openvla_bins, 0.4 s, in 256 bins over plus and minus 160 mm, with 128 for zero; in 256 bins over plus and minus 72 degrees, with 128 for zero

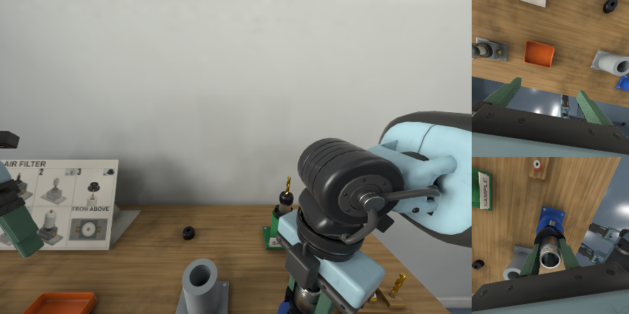R 110 214 242, 0 93 37, 47 32 -82, 36. L -351 125 222, 1 93 36, 100 -1 0, 110. Head 0 22. Camera 481, 0 -93 -37

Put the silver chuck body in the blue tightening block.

128 159 140 128 128 128 0 128 128 128 128 128 128 255 128 128
